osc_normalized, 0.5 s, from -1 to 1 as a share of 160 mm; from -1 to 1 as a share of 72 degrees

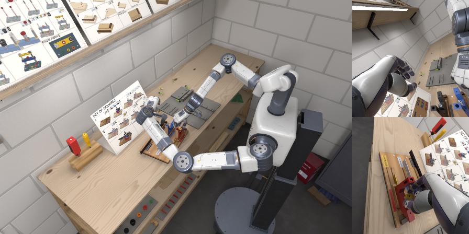R 547 -47 92, 0 0 -100, 76 65 0, 7, tips 15 31 124, 16 63 125, 6 44 74, -10 40 66, -21 39 60. L 684 -19 264, 10 -57 -82, -14 80 -58, 18, tips 15 -31 124, 21 -64 125, 4 -63 125, -12 -64 122, -27 -66 110. Base. Camera 172 970 1253, 26 -67 -70, -93 -36 -1

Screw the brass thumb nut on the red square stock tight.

[0.006, -0.003, 0.007, 0.000, 0.000, -0.780, 1.00, 0.005, 0.016, -0.009, 0.005, -0.016, -0.008, 0.000, -0.003, -0.029, 0.000, 0.005, -0.038, -0.002, 0.006, -0.024, 0.000, 0.000, 0.000, 0.000, 0.000, 0.000, 0.62, 0.000, 0.000, 0.000, 0.000, 0.000, 0.000, 0.000, 0.000, 0.000, 0.000, 0.000, 0.000, 0.000, 0.000, 0.000, 0.000, 0.000, 0.000]
